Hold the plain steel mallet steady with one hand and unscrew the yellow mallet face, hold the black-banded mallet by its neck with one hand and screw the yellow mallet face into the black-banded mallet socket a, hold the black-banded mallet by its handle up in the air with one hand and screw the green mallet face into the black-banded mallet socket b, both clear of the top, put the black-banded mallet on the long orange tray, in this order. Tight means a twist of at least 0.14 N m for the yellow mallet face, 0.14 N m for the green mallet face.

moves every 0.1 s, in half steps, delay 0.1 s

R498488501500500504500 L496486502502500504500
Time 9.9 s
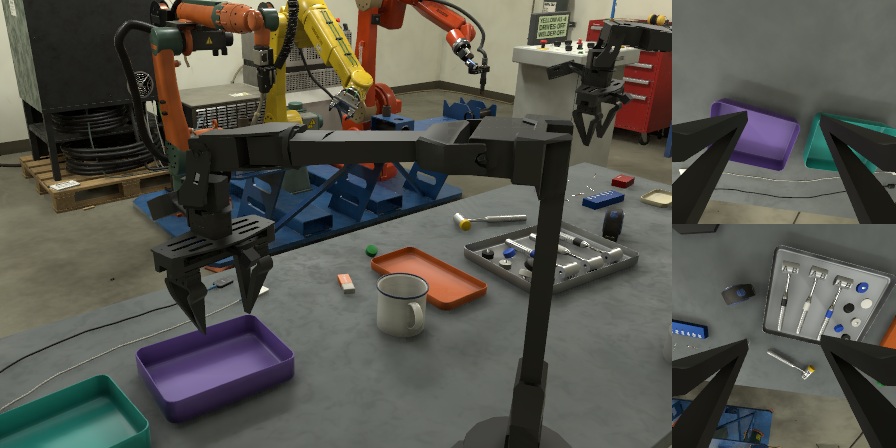C523 R632586560502600499431501428066 L467604412502600499431501428066

R489492505500496504500
R474498511500492504480 L496486502
R449510523501482506500
R425522538499474507500
R404536553500464509500
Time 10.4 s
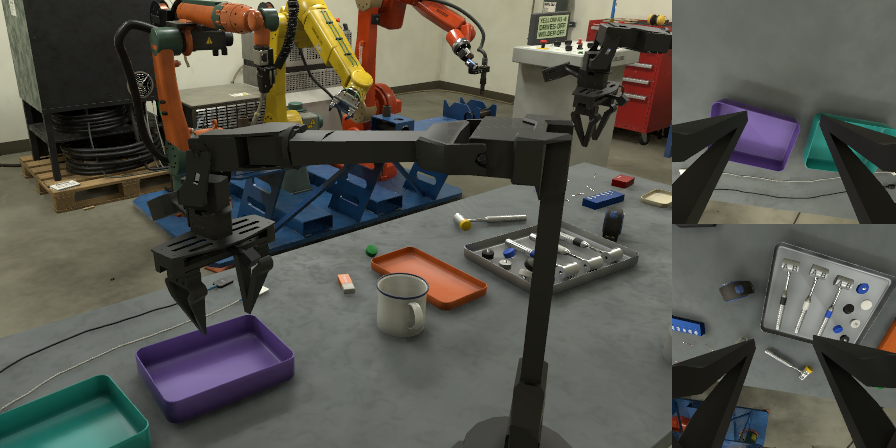C523 R629588561502600499434501425048 L467604412503600499431501428066

R387550564500456509500
R382562573500450509500
R382572577502448508500
R389578583502448508500
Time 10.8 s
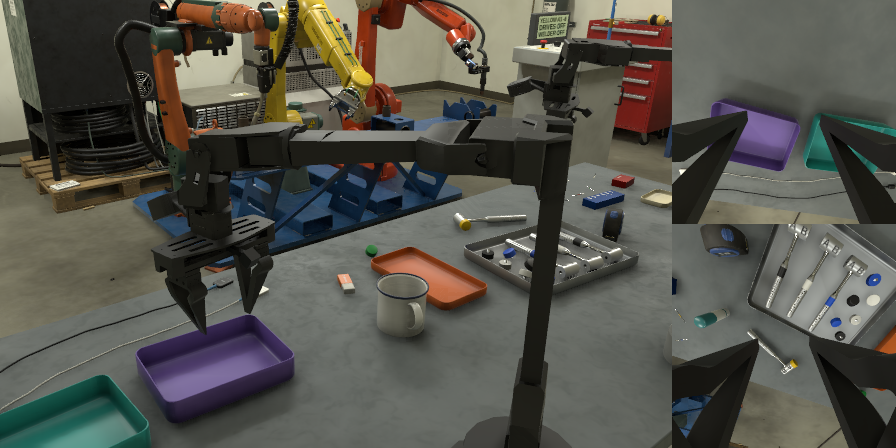C523 R614597569501600499455499411046 L467604412503600499431501428066

R395584584502450508500
R401590588503450510500
R409598591503452510500
R421596587503454510500
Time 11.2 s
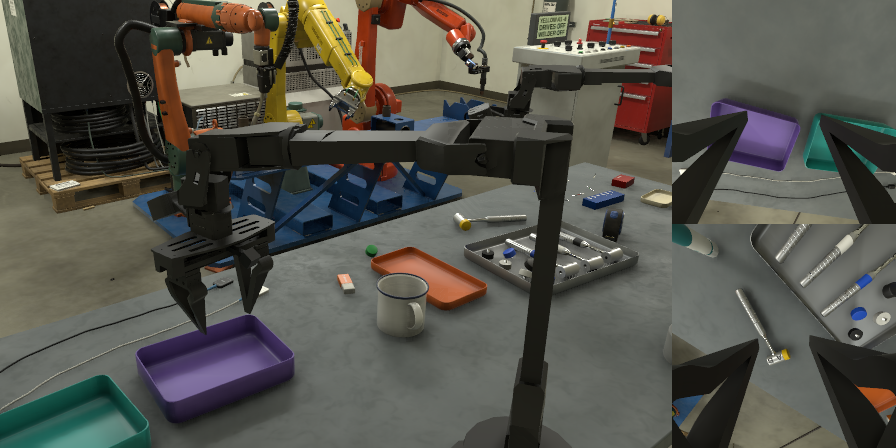C523 R598613581500600499483499401046 L467604412503600499431501428066

R436590582503458510500
R449570568502466508500
R462546553502474508500
R471520537504484507500
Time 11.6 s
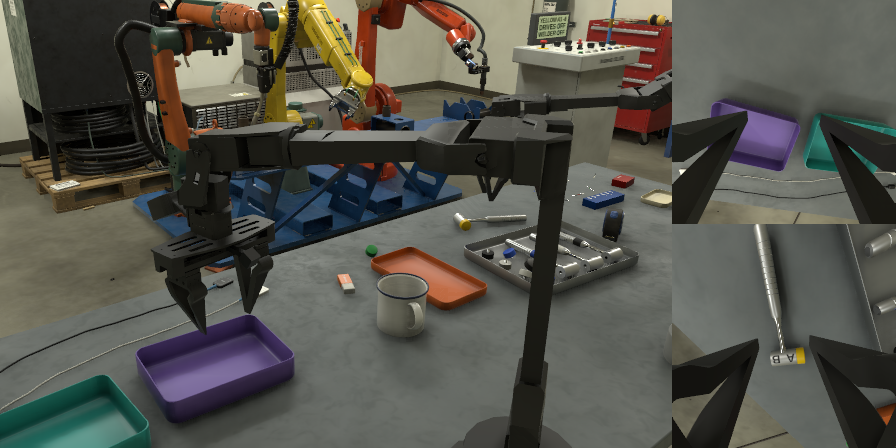C523 R588631592499600499509499400046 L467604412503600499431501428066

hold
hold
hold
hold
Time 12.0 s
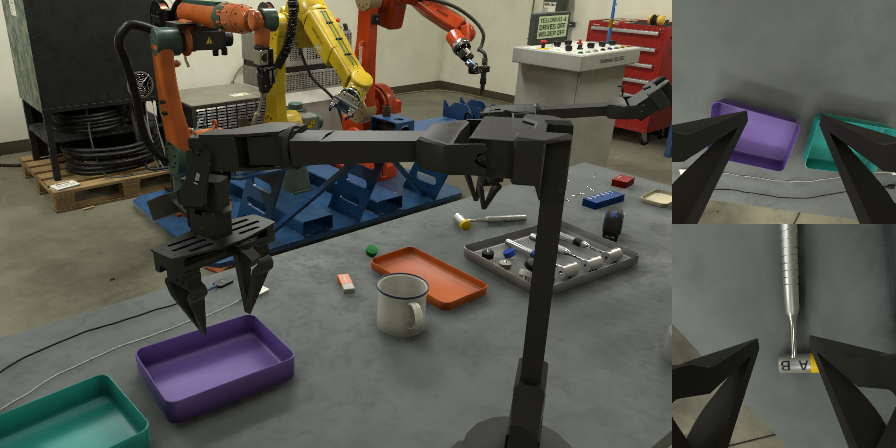C523 R586636596498600499515499401046 L467604412503600499431501428066

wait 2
R493492504498498505500
R497504499496498506500
R499520494492498506500
R503530492491498504500
R501528493491500504500
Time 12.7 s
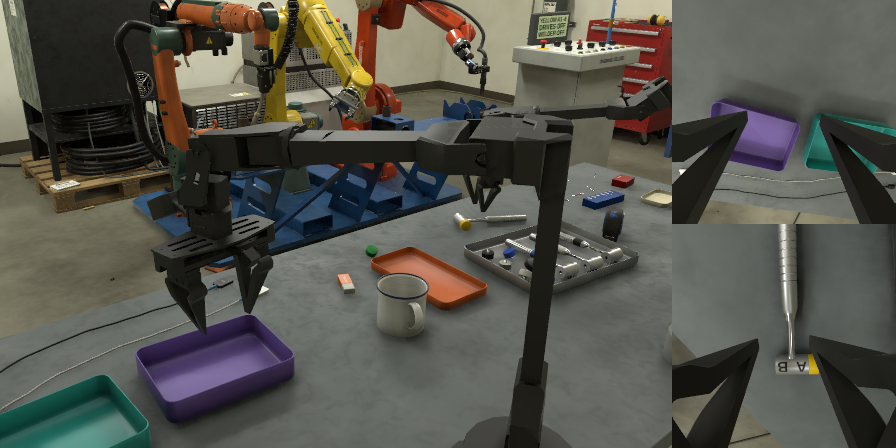C523 R585637595498600498516498401046 L467604412503600499431501428066

R501524497493500504500
R498514501
R497506504
hold
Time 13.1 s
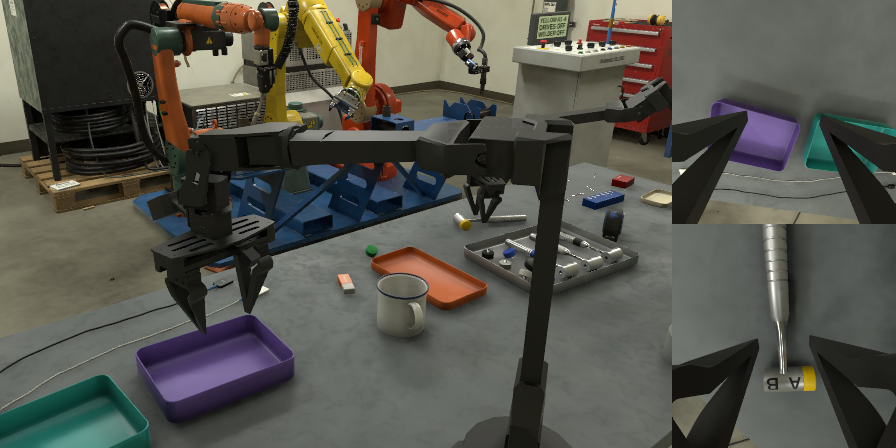C523 R586643593497600493517493402046 L467604412503600499431501428066

hold
hold
hold
R496482506503500505500
R495474507502500508500
